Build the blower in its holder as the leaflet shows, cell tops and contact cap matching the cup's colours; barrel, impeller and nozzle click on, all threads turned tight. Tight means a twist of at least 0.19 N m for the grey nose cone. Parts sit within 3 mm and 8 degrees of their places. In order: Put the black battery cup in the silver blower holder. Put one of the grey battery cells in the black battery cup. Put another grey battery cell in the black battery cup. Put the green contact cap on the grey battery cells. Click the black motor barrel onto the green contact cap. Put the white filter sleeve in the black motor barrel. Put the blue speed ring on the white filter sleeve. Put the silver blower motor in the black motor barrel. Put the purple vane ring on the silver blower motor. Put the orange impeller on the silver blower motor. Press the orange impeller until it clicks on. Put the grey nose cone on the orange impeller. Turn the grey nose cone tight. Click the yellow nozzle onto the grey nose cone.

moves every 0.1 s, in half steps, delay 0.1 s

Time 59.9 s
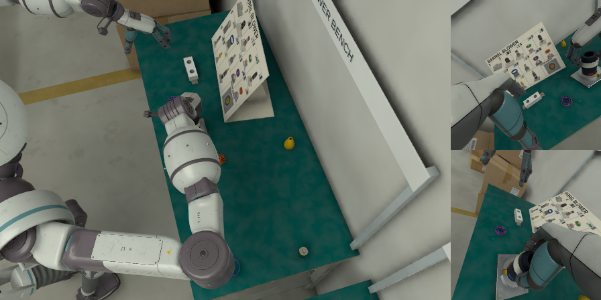C563 R462807440503600499525501597050t522521653i530592655m505592655e484743304 L423785504500600500402500479119t521514652i530372654m506370655e284738520

hold
hold
Rt500511499i500493499m500496499
R500502500499498498500t500504500i500497500m500499500
Rt500499500i500501500m500501500
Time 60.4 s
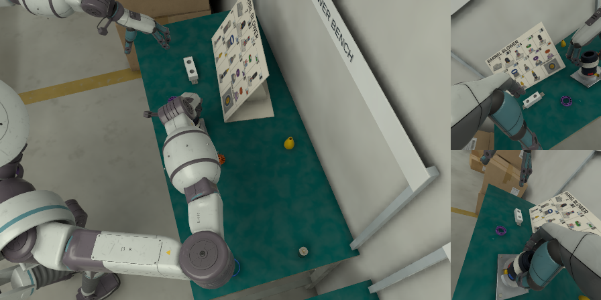C563 R462807440503600499525501597050t522521653i530592655m505592655e484743303 L423785504500600500402500479119t521514652i530372654m506370655e284738520

R500500500500500500500
Ri500501500m500501500
Rt500499500i500501500m500501500
Rt500497500i500503500m500503500
R500496500t500494500i500508500m500508500
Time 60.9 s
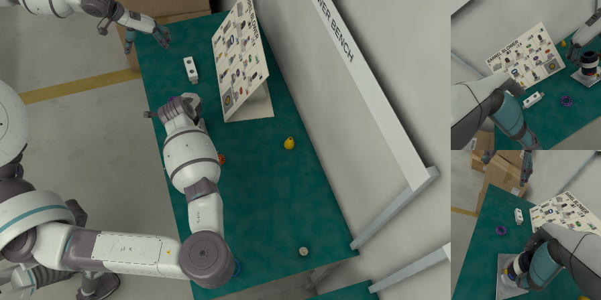C563 R462807440503600498525501597054t521519653i530594655m505594655e484743304 L423785504500600500402500479119t521514652i530372654m506370655e284738520

R500478500t500492500i500510500m500510500
R500458500m500508500
R500444500
R500440500t500499500e495476496
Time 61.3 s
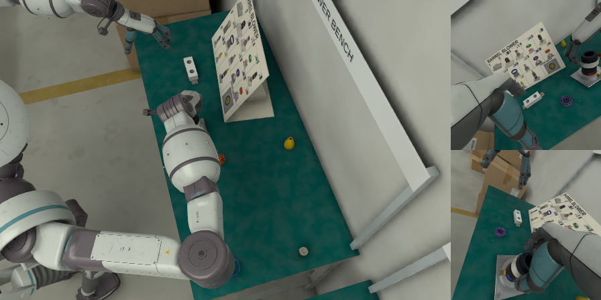C563 R462803440503600499525501597071t521512654i530603655m505603655e484741303 L423785504500600500402500479119t521514652i530372654m506370655e284738520

R503444491e495486489
R509452473500502500500
R517462441500504500500
R523474414500504500500
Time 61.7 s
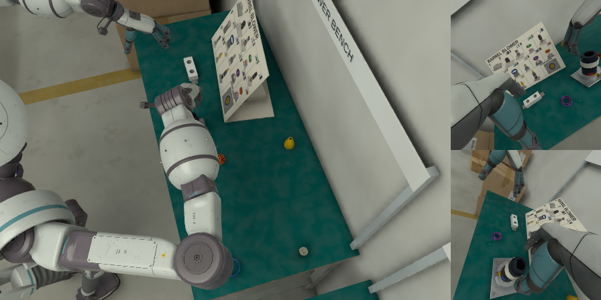C563 R462791437503600499525501597073t521511653i530604655m505605655e482737300 L423785504500600500402500479119t521514652i530372654m506370655e284738520

R528486399501504502500e475526395
R530496395501506502500
R532504394498506501500
R530508395498506501500
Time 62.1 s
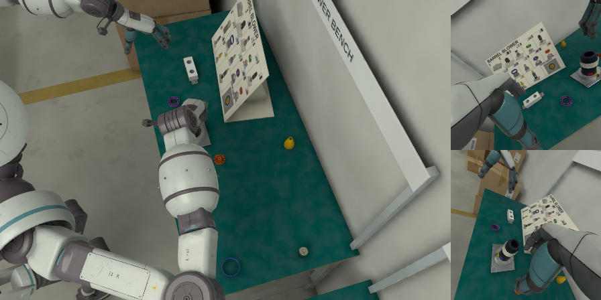C563 R468787417503600500529499596073t521511653i530604655m505605655e477741278 L423785504500600500402500480119t521514652i530372654m506370655e284738520

R529510393498506501500
R529512393498508501500e449548402
R529514393498508501500
R530518395499508503500
